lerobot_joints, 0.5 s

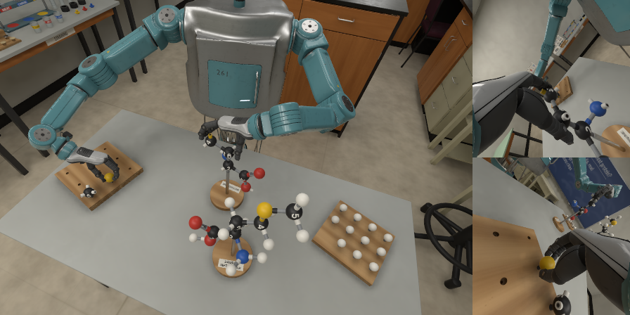R joints 61 51 -60 44 124 -87 -118, 494 -396 55, 16 22 -96, -12 97 21, 28, tips 15 25 124, 24 68 126, 7 69 125. L joints 72 22 -52 85 105 -76 -58, 476 -1 257, 6 -35 -94, 32 89 -31, 96, tips 15 12 123, 24 -105 124, 6 -106 125. Torso joints 353. Base. Camera 951 66 779, -64 -3 -77, -10 99 5
{"right_j1.pos": 60.8, "right_j2.pos": 51.4, "right_j3.pos": -59.9, "right_j4.pos": 43.9, "right_j5.pos": 123.6, "right_j6.pos": -86.6, "right_j7.pos": -118.5, "right_grip.pos": 29, "right_thumb_x.pos": 14.8, "right_thumb_y.pos": 25.2, "right_thumb_z.pos": 124.4, "right_index_x.pos": 24.1, "right_index_y.pos": 67.8, "right_index_z.pos": 125.7, "right_middle_x.pos": 6.8, "right_middle_y.pos": 68.9, "right_middle_z.pos": 125.2, "left_j1.pos": 72.0, "left_j2.pos": 22.4, "left_j3.pos": -51.7, "left_j4.pos": 84.7, "left_j5.pos": 105.2, "left_j6.pos": -76.2, "left_j7.pos": -58.3, "left_grip.pos": 100, "left_thumb_x.pos": 14.8, "left_thumb_y.pos": 11.7, "left_thumb_z.pos": 123.2, "left_index_x.pos": 23.8, "left_index_y.pos": -105.4, "left_index_z.pos": 124.4, "left_middle_x.pos": 6.1, "left_middle_y.pos": -105.7, "left_middle_z.pos": 125.0, "t1.pos": 353.2, "forward.pos": 0.0, "left.pos": 0.0, "turn_left.pos": 0.0}

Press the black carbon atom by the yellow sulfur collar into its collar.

{"right_j1.pos": 60.7, "right_j2.pos": 51.4, "right_j3.pos": -59.8, "right_j4.pos": 43.9, "right_j5.pos": 123.6, "right_j6.pos": -86.6, "right_j7.pos": -118.5, "right_grip.pos": 14, "right_thumb_x.pos": 15.7, "right_thumb_y.pos": 33.9, "right_thumb_z.pos": 122.6, "right_index_x.pos": 23.3, "right_index_y.pos": 62.7, "right_index_z.pos": 124.6, "right_middle_x.pos": 6.6, "right_middle_y.pos": 65.2, "right_middle_z.pos": 124.2, "left_j1.pos": 72.0, "left_j2.pos": 22.4, "left_j3.pos": -51.7, "left_j4.pos": 84.8, "left_j5.pos": 105.1, "left_j6.pos": -76.1, "left_j7.pos": -58.2, "left_grip.pos": 79, "left_thumb_x.pos": 15.0, "left_thumb_y.pos": -0.2, "left_thumb_z.pos": 125.8, "left_index_x.pos": 23.9, "left_index_y.pos": -97.1, "left_index_z.pos": 126.2, "left_middle_x.pos": 6.0, "left_middle_y.pos": -96.7, "left_middle_z.pos": 125.9, "t1.pos": 353.2, "forward.pos": 0.0, "left.pos": 0.1, "turn_left.pos": 0.0}
